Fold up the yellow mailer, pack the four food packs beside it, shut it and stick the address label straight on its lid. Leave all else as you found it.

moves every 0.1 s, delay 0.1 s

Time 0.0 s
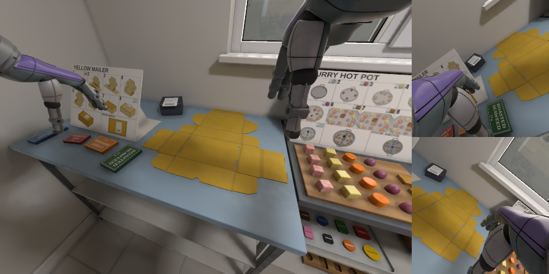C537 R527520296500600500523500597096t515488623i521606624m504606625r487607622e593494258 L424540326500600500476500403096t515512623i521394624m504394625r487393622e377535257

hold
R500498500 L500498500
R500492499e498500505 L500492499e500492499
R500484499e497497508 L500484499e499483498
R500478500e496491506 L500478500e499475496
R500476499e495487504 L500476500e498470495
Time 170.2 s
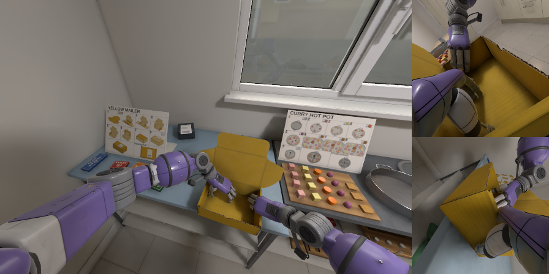C537 R557647323514582556408490539008t513545623i521566623m504569623r487570621e604585227 L517649335502600501405502532064t518493623i521414626m504415625r488414622e441578301

R496502499501494495500r500496499
R497502499499495492500
R497502499500496495500
Rt504529485i500489497m501495499
Rm501495498
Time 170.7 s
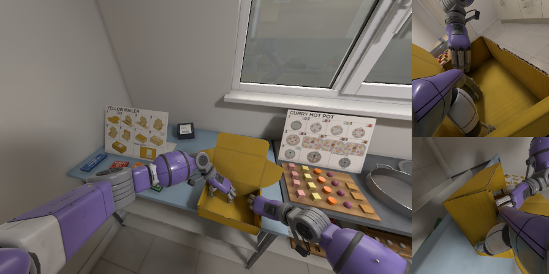C537 R557647322521582554406501534006t514547624i520567624m504568624r487568621e604585228 L516649334502600501405502532064t519493623i521414626m504415625r488414622e441578300

Rr500498500
hold
hold
Rm500496499r501500500
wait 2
R497505500r500499499
R497508500502498501500r500498499
R498510500t503529484
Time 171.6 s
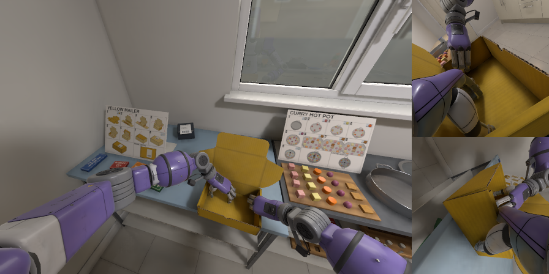C537 R557647323520581555406500534006t514547624i521567624m504568624r488568622e604585228 L516649334502600501405502532064t519493623i521414626m504415625r488414622e441578301

R498513500501497501500t503530484r500497500
R499516501t505530484i500491497
R499517501r500499500
R499518500r500502500
hold
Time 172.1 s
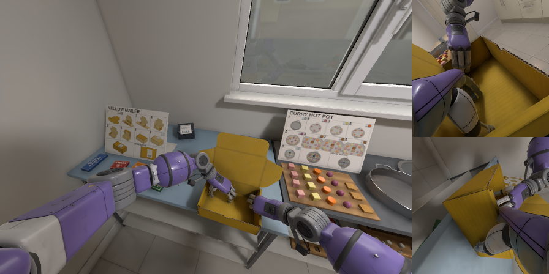C537 R557647324518582555406498533005t514546624i521565624m504567624r488567621e604584230 L517649335502600501405502532064t518493623i521414626m504415625r488414622e441579301

Rr500500499 L497513499
Rr500497499
Rt505529485i500493498m500498499
R498518501502497500500t504526488i500495499m500499500r500498500
R497518501t504523489i500496499m501500500r500499500
R497518502502497501500t504522490i500497499m500501500
R496518502t504521491i500498500r500501500
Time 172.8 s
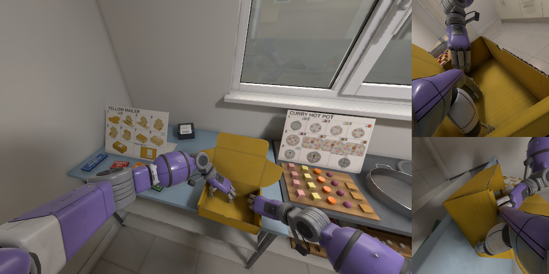C537 R557647324518582555406498534006t513545624i521565624m504567624r488567621e604584230 L517649335502600501405502532064t518493623i521414626m504415625r488414622e441579301

R496518502503497500500t504520491i500499500
Rt504520492
Rt504520492r500499500
Ri500501500m500501500
Rt504520492
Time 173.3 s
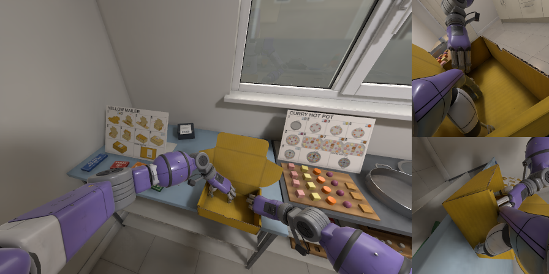C537 R556648324516582555406496533008t513543625i521565624m504568623r488567621e604584230 L517649335502600501405502532064t518493623i520415626m504415625r488414622e441579301

Rr500501500
R497517502t505523490i500498499m500499500
R498513501t506532484i500492498m500496499r500499500
R499508501502497498500t506533483i500492498r500498500
R499504501
R499500501503498498500t506532484r500501500
R499499501503498498500
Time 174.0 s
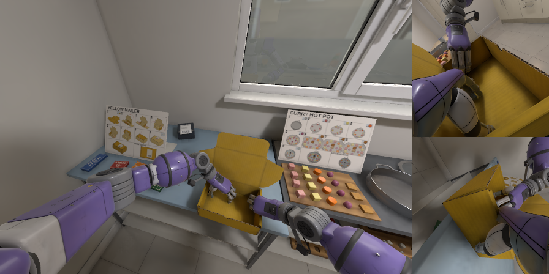C537 R557647323517582554405498533006t513545624i521565624m504566623r488567621e605583230 L517649334502600501405502532064t518493623i521414626m504415625r488414622e441578301

R499498501i499490497m500497499
R499497501502498499500t504529485r500497499
R498497501501498499500
Rr500498500
Rt502528485r500499500
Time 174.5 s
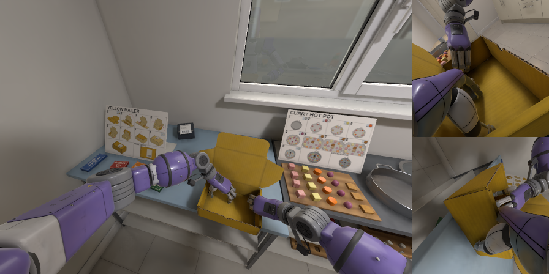C537 R557646323521581554405503532004t515547624i521566624m504567623r488567621e604584229 L517649334502600501405502532064t519493623i521414626m504415625r488414622e441578300

hold
Rr500501500
hold
Rt501528485r500499500
Rr500498500
hold
Rr500501500
Rt500528485
hold
Rr500498500
hold
R499500500t500528485
R498502500501498502500r500502500
R498504500
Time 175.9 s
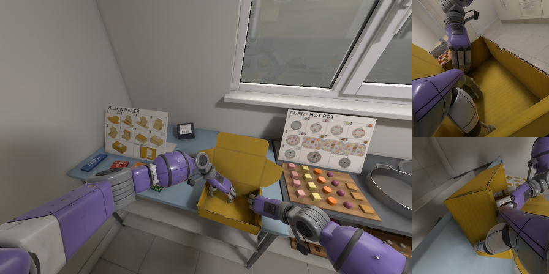C537 R557646323521581555405503532004t515547624i521566624m504567623r487567621e604584229 L516649334503600501405502532064t519493623i521414626m504415625r488414622e441578300

R498505500502499502500t499528485i500490497r500501500
R498507500502499502500r500497499
R498510500501498502500
R498513500501498502500
R499515500r500501500
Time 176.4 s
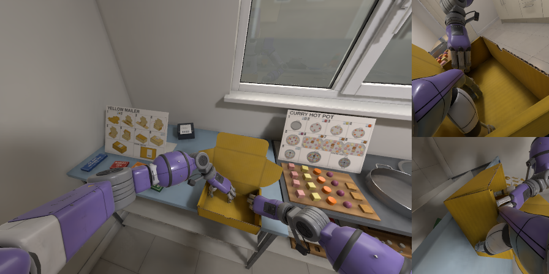C537 R557647324519581555405500532004t513546624i521565624m504566623r487567621e604584230 L516649335502600501405502532064t519493623i521415626m504415625r488414622e441578301

R499515500t506531484i500493498r500501500
hold
Rr500498500
hold
R499515500501497501500t505528486i499495499m500499500r500499500
R498516500502497502500t504524489i499497499m500501500r500502500
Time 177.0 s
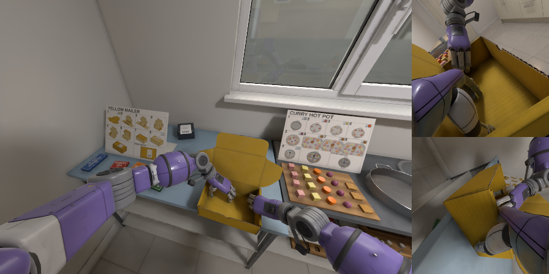C537 R557647324518581555406499533004t514546624i521564623m504566623r487566621e604584230 L517649335502600501405502532064t518494623i520415626m504416625r488414622e441579301

R499517500502497503500t504520491i500499500m500502501
R499517500502497504500t504518492i500501500
R499518500503497504500t504517493i500502500m500502501r500499500
R500518500t503517494i500503501m500502501r500499500
Rt503517494
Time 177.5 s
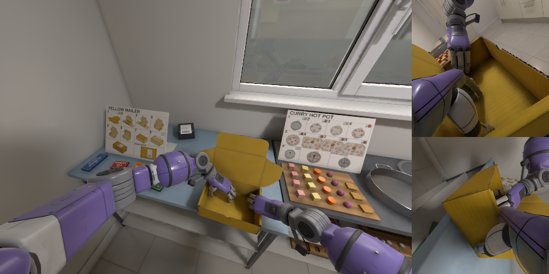C537 R557648325514581557406493533009t513542625i521565623m504568624r487568621e605583231 L517649335502600501405502532063t518493623i520414626m504415625r488414622e441579301

R500518499501496501500t503516494
Rt503515495i500501500m500501500r500501500
Ri500501500
Rt503515495
Ri500501500
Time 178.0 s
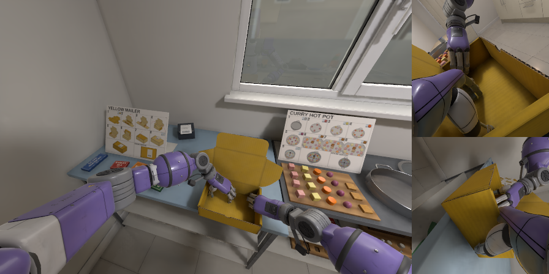C537 R557648325513581557406492534011t513542625i521568624m504570625r487568621e605583231 L517649335502600501405502532063t518493623i520414626m504415625r488414622e442579301

Rt503515495
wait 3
Rt503515495
hold
hold
R500517498t503508497i500501500m500501500r500501500
Rt502492500i500504501m500503501r500504501
Rt503485500i500506501m500505501r500507501
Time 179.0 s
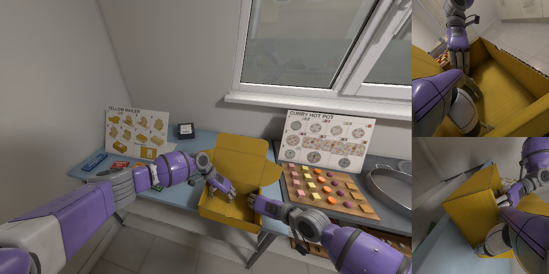C537 R557648325513581557406492533013t513541625i521569624m504570625r487569621e606583231 L517649335502600501405502532063t518493623i520414626m504415625r488414622e441579301

Rt502480500
Rt501481499r500504500
Rt500489499
hold
hold
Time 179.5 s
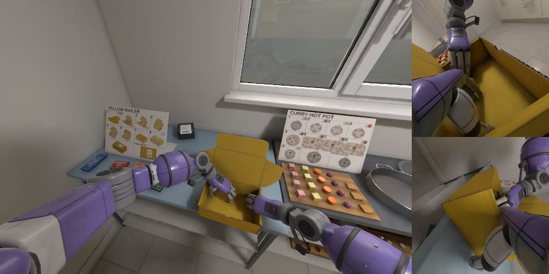C537 R556648325510581557405490531041t515518624i521575625m504575626r487576622e606581232 L517649335502600501405502532063t518493623i521414626m504415625r488414622e441578301

R503513498501499497500
R502509498501499495500
R501506499501499495500
R501503499500499495500
R500500500500499495500
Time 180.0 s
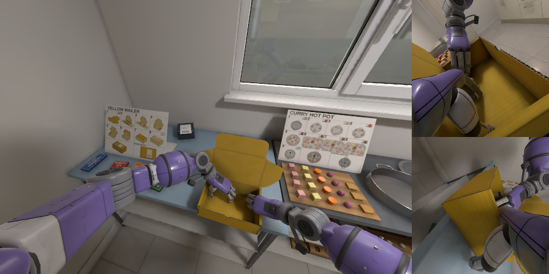C537 R555647324512581557405494529042t515518624i521575625m504575626r487576622e605582232 L516649334502600501405502532063t518493623i521415626m504416625r488414622e441578301

R500497500500500495500
R500490499
R499484496499500498500
R497478495495500500500
R495475496491500502500
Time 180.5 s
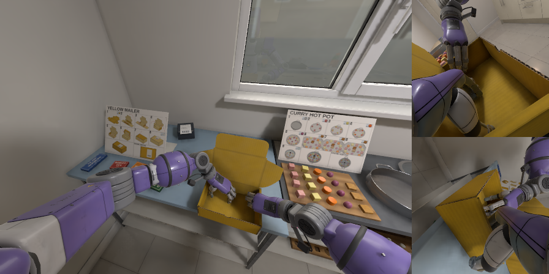C537 R555641323517581556404500529042t515518624i521575625m504575626r487576622e606582230 L516649334502600501405502532063t518493623i521415626m504416625r488414622e441578301

R495475498487500504500
R494477498484500505500
R494477499483500505500
R494478499484500505500
R496486500489500504500
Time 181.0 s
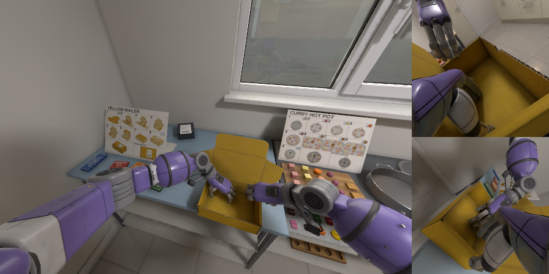C537 R551628320510594534404500529042t515518624i521575625m504575626r487576622e608575237 L516649334502600501405502532063t518493623i521414626m504416625r488414622e441578301

hold
R500501501
hold
R500501501499500500500
R508493501498501500500 L498510499
R517483500497502501500 L500507499501500500500
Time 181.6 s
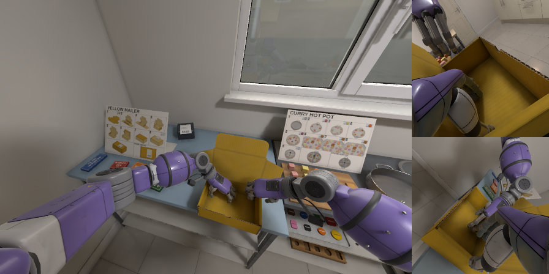C537 R551625320508596526404500529042t515518624i521575625m504575626r487576622e608574240 L516649334502600501405502532063t518493623i521415626m504416625r488414622e441578301

R530482498496504502500 L498506500
R538490497495506503500 L495505503t497498501m500499500
R542494497494507503500 L490506507
R543496496493507503500 L486506512
R543496496493507503500 L481506516500499499500i500500499
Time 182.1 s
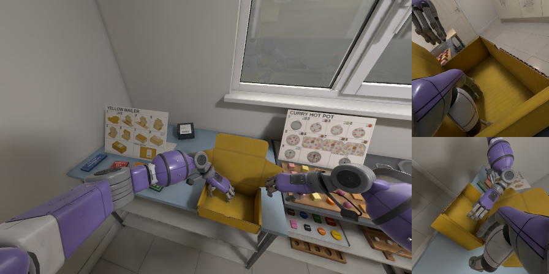C537 R569617318506598518408498539042t515518624i521575625m504575626r487576622e614567235 L514649336502600501405501532057t520487624i521415626m504415625r488414622e440578300

R543496497494507503500 L477506519
R543496497494507502500 L474506520t495507500
R542496497493506502500 L473506521500499500500t495509500
R542495497493506503500 L473506522t494510500
R542495497494507503500 L472506522t494511500
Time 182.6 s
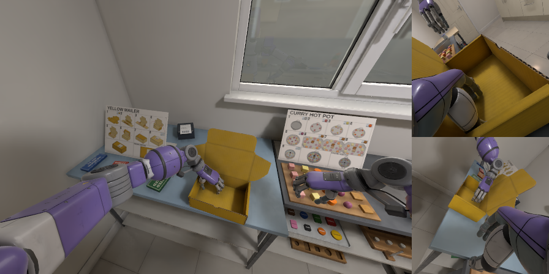C537 R590615315502600506413499549042t515518624i521575625m504575626r487576622e617562231 L505649345502600502405502530056t518486624i521415625m504415625r488414622e439576301

R528498498496505501500 L473506521500499499500t495512500
L474506520t495512500
R500501501 L477506517t496511499
L480506515500499500500t496510499
L485506511t497510499
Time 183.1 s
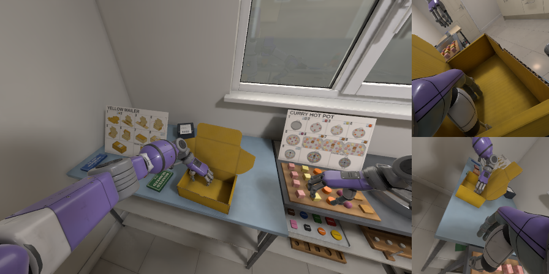C537 R602613314500600501416500555042t515518624i521575625m504575626r487576622e617561231 L492649356503600502404502529062t514491624i521415625m504415625r488414622e442574304

L489506506
L493505502t498507500
L495505501t499506500
L496499500m500499500
L497490499t501502500
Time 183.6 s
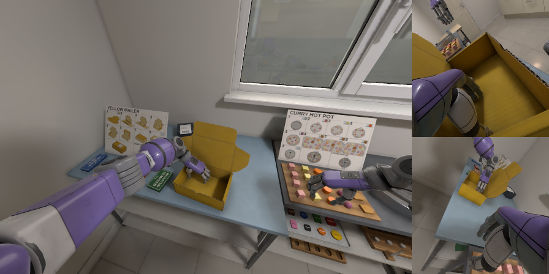C537 R602613314500600501416500555042t515518624i521575625m504575626r487576622e617561231 L489649359502600502404501528067t512497624i521415625m504415625r488414622e446572305

R500500500 L499478498t502497500
L499469496t502494500
L498463493t502494500
L497457491
L497457490
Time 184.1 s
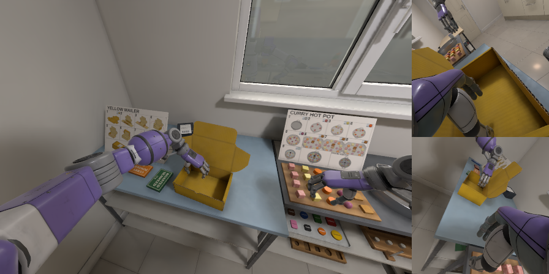C537 R602613314500600501416500555042t515518624i521575625m504575626r487576622e618560230 L487634357502600502404501528064t514493624i521415625m504414625r488414622e432569304

L497457491
L498471494
hold
L501500499
hold
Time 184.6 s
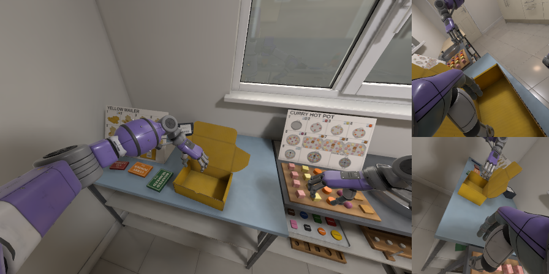C537 R602613314500600501416500555042t515518624i521575625m504575626r487576622e618560230 L486619353502600502404502528063t515493624i521415625m504414625r488414622e422562303

hold
hold
hold
R500500499
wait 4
L502500499500500498500
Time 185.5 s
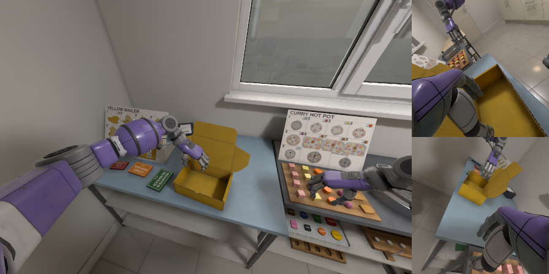C537 R602613313500600501416500555042t515518624i521575625m504575626r487576622e618560230 L487619353503600502404502528063t515493624i521415625m504414625r488414622e422562303

L507499496501501494500
L513498494502502489500e495505496
L518496493503502484500e494507494
L522492492504502479500e492511491
L525487492505500475500e490514488
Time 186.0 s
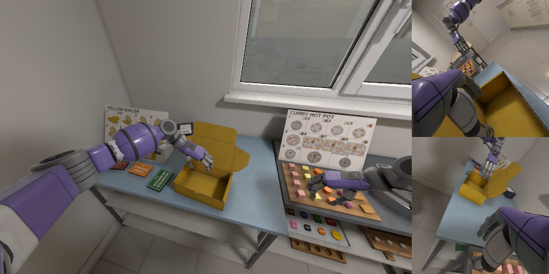C537 R602613313500600501416500555042t515518624i521575625m504575626r487576622e618560230 L492618351518598504406516531063t515493624i521415625m504414625r488414622e420565301

L524483493507498473500e488516485
L520477496509494472500e487516482
L516473499509490470500e485517478
L508470504509486471500e484517477
L498470509509481473500e482517474
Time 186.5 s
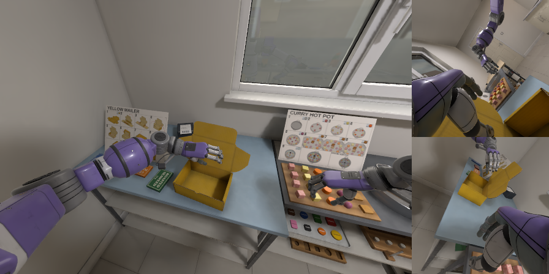C537 R602613313500600501416500555042t515518624i521575625m504575626r487576622e618560230 L506604349565572523424559529063t515493624i521415625m504414625r488414622e414572293

L487473513508477478500e481514472
L478478515506474482500e481512470
L470487515503473488500e481510470
L464497513499472494500e480507468
L462507507495474500500e481504469
